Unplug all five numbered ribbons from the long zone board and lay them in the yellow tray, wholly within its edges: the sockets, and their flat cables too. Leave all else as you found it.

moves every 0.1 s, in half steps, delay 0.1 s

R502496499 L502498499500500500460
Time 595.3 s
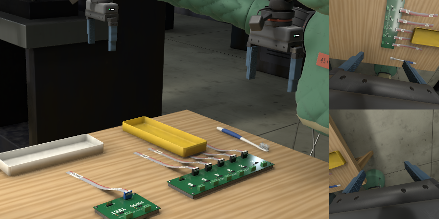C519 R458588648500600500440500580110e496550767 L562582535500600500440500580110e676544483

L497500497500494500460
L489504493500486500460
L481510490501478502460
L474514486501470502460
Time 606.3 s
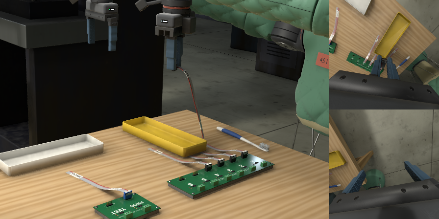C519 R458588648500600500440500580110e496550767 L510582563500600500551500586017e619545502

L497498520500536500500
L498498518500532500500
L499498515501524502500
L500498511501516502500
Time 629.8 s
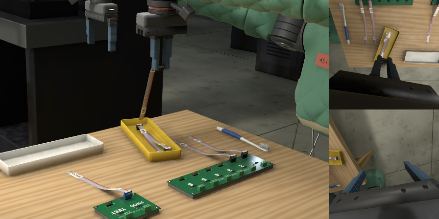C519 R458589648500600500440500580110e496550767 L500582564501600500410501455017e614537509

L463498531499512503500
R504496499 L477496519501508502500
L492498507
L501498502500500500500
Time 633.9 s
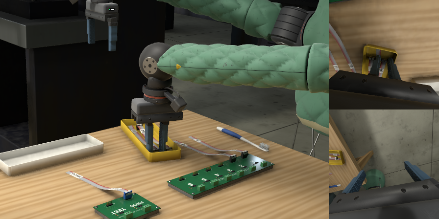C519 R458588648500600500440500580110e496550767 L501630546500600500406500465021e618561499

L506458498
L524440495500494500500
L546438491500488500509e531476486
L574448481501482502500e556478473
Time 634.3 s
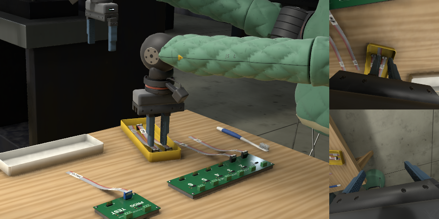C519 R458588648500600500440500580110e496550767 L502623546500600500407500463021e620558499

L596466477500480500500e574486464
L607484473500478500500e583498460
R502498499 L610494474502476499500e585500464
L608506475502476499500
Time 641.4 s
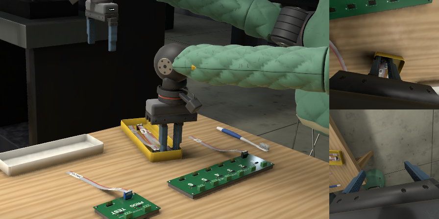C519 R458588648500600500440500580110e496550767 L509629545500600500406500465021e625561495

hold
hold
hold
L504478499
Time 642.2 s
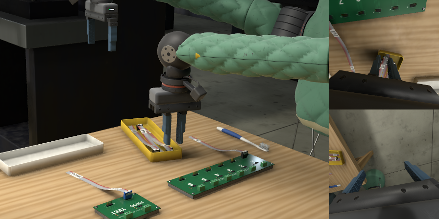C519 R458588648500600500440500580110e496551767 L512621545500600500407500462021e627557495

L596468494500478500500
L606484492500476500500
L608494492500476500500
L606506492502476499500e579504472
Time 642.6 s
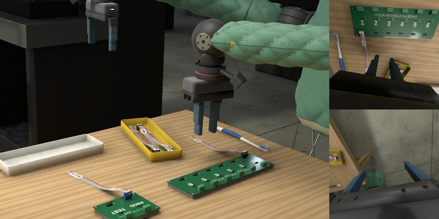C519 R458588648500600500440500580110e496551767 L532615544500600499414499448030e643553489

L604516493502476499500
L581530495499482498500
L556542496499486498500
L527542498
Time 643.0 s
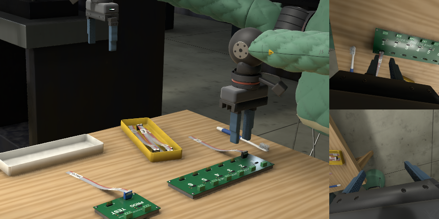C519 R458588648500600500440500580110e496550767 L551620543500600499423499436030e661554483

L510536498502498499500
R503496501 L503524501
L502516499
hold
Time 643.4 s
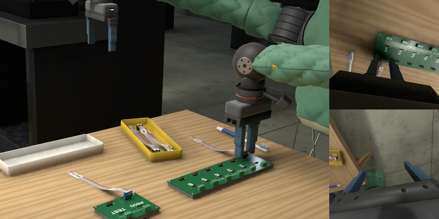C519 R458588648500600500440500580110e496551767 L553627543500600500425500434030e663559482

R504496499
hold
hold
L502498499500500500470
hold
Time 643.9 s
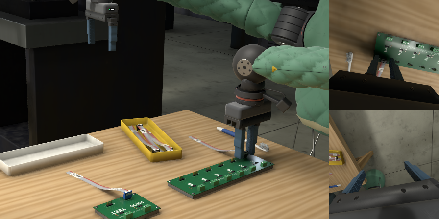C519 R458588648500600500440500580110e496550767 L553628543500600500425500434030e663559482

hold
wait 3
L502496499
L502490499
L502484499
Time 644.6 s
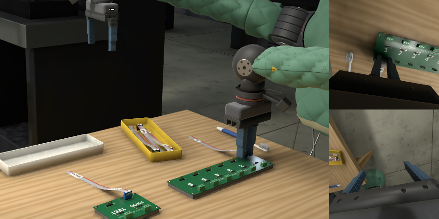C519 R458588648500600500440500580110e496550767 L553628543501600500425501434017e663559482

L502474499
L502462499e495484504
L502450499e494474507
R503496501 L501444502500502500500e493478505
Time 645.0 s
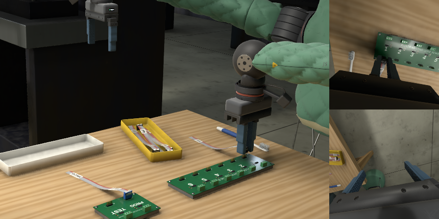C519 R458588647500600500440500580110e496551767 L553624543500600500425500434017e663557482

L496426501500504500500e489478506
L493412503500506500500e486468509
L484402508500508500500e477464513
L477402513500510500500e466462517
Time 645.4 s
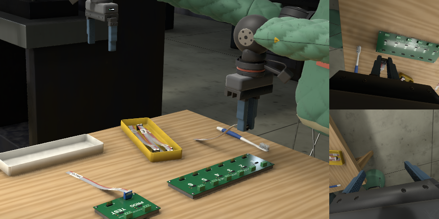C519 R458588648500600500440500580110e496551767 L552609543500600500423500436017e663550484

L462408518500512500500e449460523
L446418527500514500500
L432442534500514500500
L418460539500514500500
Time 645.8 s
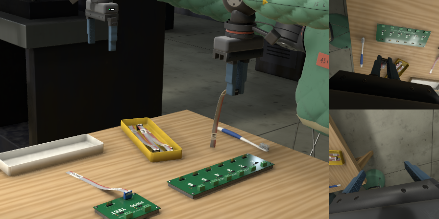C519 R458588648500600500440500580110e496551767 L543590547500600500418500443017e654541488

L415474540500512500500
L411480542499512503500e402492545
L409486543499512503500e401494550
L410490544501512502500e402500552
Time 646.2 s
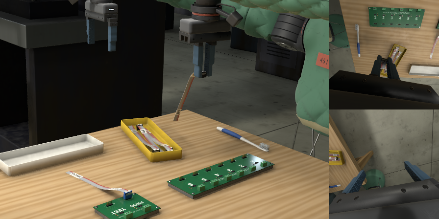C519 R458588647500600500440500580110e496551767 L524583555501600500413501451017e635537496

L410494544501512502500
L413496541499512503500
L422498536499510503500
L433496532501508502500
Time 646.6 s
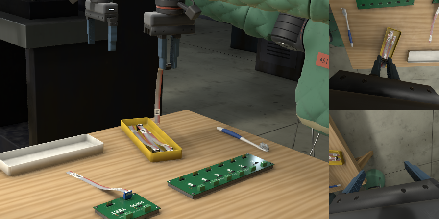C519 R458588648500600500440500580110e496550767 L504582565501600500409501460017e616536507

L449496523501506502500e443508543
L466498517501506502500
L486498507
hold
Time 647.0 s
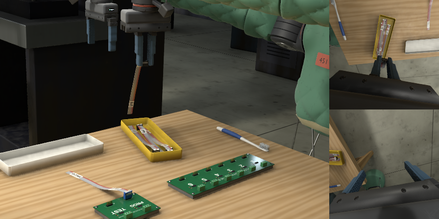C519 R458588648500600500440500580110e496550767 L492582570500600500407501465017e606537515

hold
hold
L503496501
L504506499
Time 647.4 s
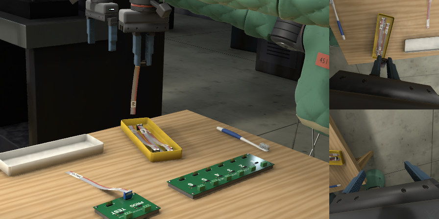C519 R458588648500600500440500580110e496550767 L491582570500600500406500465017e605537515

L507524491
L512546476
L518560457
L525564442e519542470
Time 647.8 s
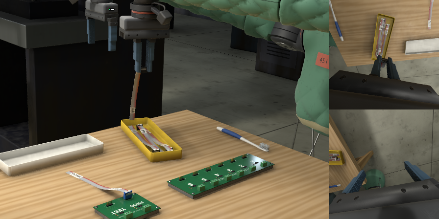C519 R458588648500600500440500580110e496550767 L492588568500600500406500465017e606540513

L529560434e528538466
L531556433e527538469
L529564436e527546469
L526572443e520550473
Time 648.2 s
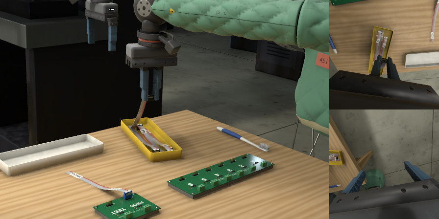C519 R458588648500600500440500580110e496550767 L497602555500600500406500465017e614547505

L523576449e515550477
L518572461e506542487
L512562476
L507546489
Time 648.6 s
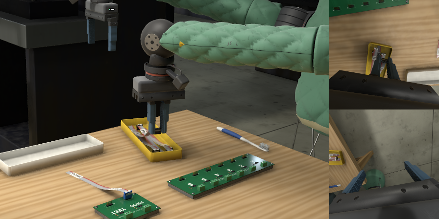C519 R458588648500600500440500580110e496550767 L502618544500600501406500465017e620555499

L505534496
L502528499
L500520500
L502514499498500501510
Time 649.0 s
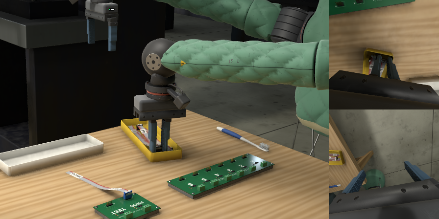C519 R458588648500600500440500580110e496551767 L502627543500600500406500465017e621560498

L502506499498500501504
L503500501500500500500
hold
hold
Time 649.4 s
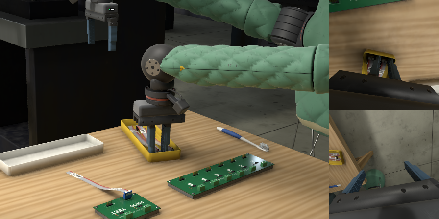C519 R458588648500600500440500580110e496551767 L502630543500600500406500465021e620561498

hold
L504476499
L504456499
L502438499e491474510
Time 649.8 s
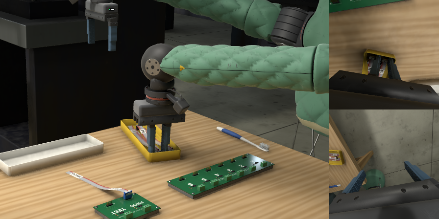C519 R458588648500600500440500580110e496551767 L502628543500600500406500465021e620561498

L502430499500500500540
L502414499500500500540
L502410499500500500540
L502406499500500500540e490466514
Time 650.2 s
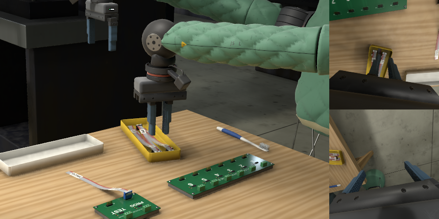C519 R458588648500600500440500580110e496551767 L502614543500600500406500465033e621553499

L504416500500500500540e490468514
L503432501500500500537e490478512
L503452501e487488511
L502474499e488496509
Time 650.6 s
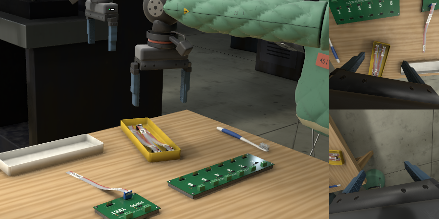C519 R458588648500600500440500580110e496551767 L502596543500600500406500465110e622545500

L504492499
hold
hold
hold
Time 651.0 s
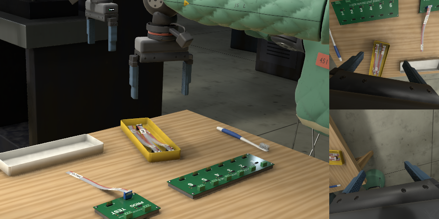C519 R458588648500600500440500580110e496550767 L502593543500600500406500465110e622544501

hold
hold
hold
hold
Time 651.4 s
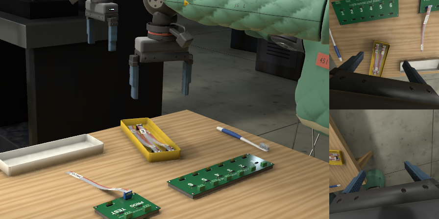C519 R458588648500600500440500580110e496550767 L502593543500600500406500465110e622544501

hold
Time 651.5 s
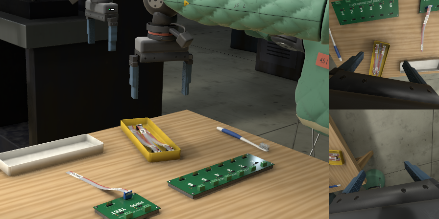C519 R458588648500600500440500580110e496550767 L502593543500600500406500465110e622544501

L502496499
done
